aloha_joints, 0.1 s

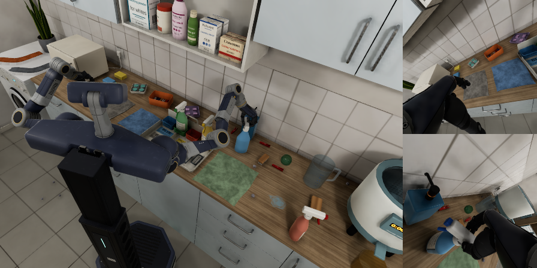R joints 35 84 -49 38 13 -103 60, 598 -519 226, -18 -3 -98, 17 -98 0, 20, tips 15 28 125, 24 63 125, 7 63 126, -10 40 65, -22 39 58. L joints 77 87 -47 100 81 -98 18, 444 381 342, 0 0 -100, -100 0 0, 96, tips 15 12 123, 24 -105 124, 6 -106 125, -10 -40 66, -21 -38 60. Torso joints 636. Base. Camera -545 -487 1197, 70 14 -70, 26 -96 7
[1.347, 1.525, -0.824, 1.747, 1.421, -1.706, 0.309, 1.00, 0.015, 0.012, 0.123, 0.024, -0.105, 0.124, 0.006, -0.106, 0.125, -0.010, -0.040, 0.066, -0.021, -0.038, 0.060, 0.609, 1.458, -0.854, 0.662, 0.226, -1.793, 1.049, 0.21, 0.015, 0.028, 0.125, 0.024, 0.063, 0.125, 0.007, 0.063, 0.126, -0.010, 0.040, 0.065, -0.022, 0.039, 0.058, 0.636, 0.000, 0.000, 0.000]

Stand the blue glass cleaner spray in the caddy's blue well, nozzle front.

[1.347, 1.525, -0.824, 1.747, 1.421, -1.706, 0.309, 1.00, 0.015, 0.012, 0.123, 0.023, -0.106, 0.124, 0.006, -0.106, 0.125, -0.010, -0.040, 0.066, -0.021, -0.038, 0.060, 0.609, 1.458, -0.854, 0.663, 0.226, -1.794, 1.049, 0.04, 0.017, 0.049, 0.118, 0.023, 0.052, 0.123, 0.006, 0.052, 0.121, -0.010, 0.040, 0.061, -0.020, 0.040, 0.055, 0.636, 0.000, 0.000, 0.000]
